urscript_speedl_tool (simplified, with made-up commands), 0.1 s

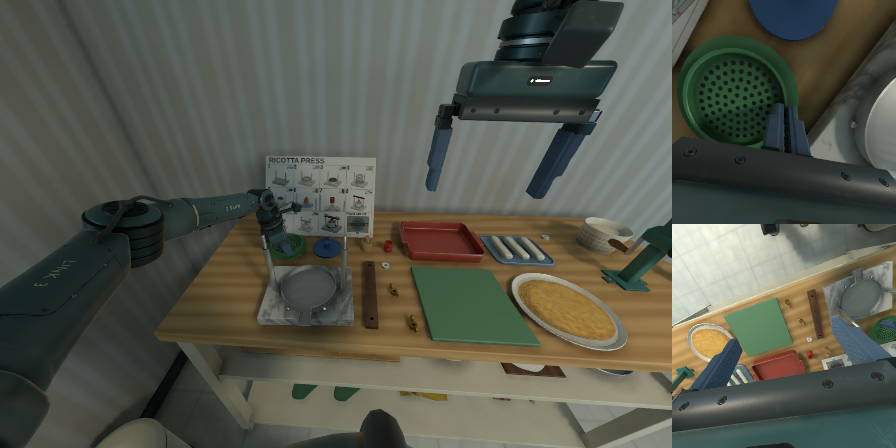R 182 114 255, 0 100 0, -99 0 17, 110. L -155 489 555, 24 97 10, 35 1 -94, 4. Base. Head 10 34. Camera 1395, 0 57 82, 100 0 0

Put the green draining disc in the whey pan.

right: speedl(in_tool([0.000, 0.000, 0.000, 0.00, 0.00, 0.00]), a=5)
right: rq_move(0)
left: speedl(in_tool([0.104, 0.102, -0.095, -0.05, 0.01, 0.21]), a=5)
left: rq_move(254)
set_base([0.000, 0.000, 0.00])
set_head([0.00, 0.00])
